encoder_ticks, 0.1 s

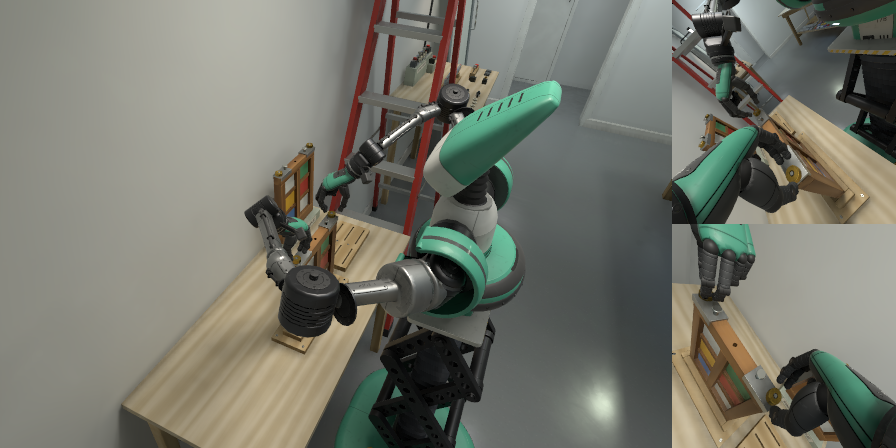R joints 131 57 -126 134 72 -52 59, 401 -112 360, 0 -1 -100, 91 41 0, 32, tips 15 24 124, 24 70 125, 7 70 125, -10 41 66, -21 39 60. L joints 116 55 -116 107 135 -61 -64, 398 123 358, 0 0 -100, 19 98 0, 32, tips 15 -23 124, 24 -71 125, 6 -71 126, -10 -41 66, -21 -39 59. Torso joints 365. Base. Camera -33 886 1158, 30 -72 -62, -90 -43 5
3541,2697,616,3570,2867,1456,2716,32,15,24,124,24,70,125,7,70,125,-10,41,66,-21,39,60,3373,2677,728,3270,3587,1352,1317,32,15,-23,124,24,-71,125,6,-71,126,-10,-41,66,-21,-39,59,365,0,0,2048

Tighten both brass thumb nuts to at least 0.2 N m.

3516,2745,622,3515,3052,1558,2314,32,16,23,124,24,70,125,7,70,125,-10,41,66,-21,39,59,3462,2732,646,3376,3475,1500,1596,32,15,-24,124,23,-71,126,6,-71,126,-10,-41,66,-22,-39,60,365,0,0,2048
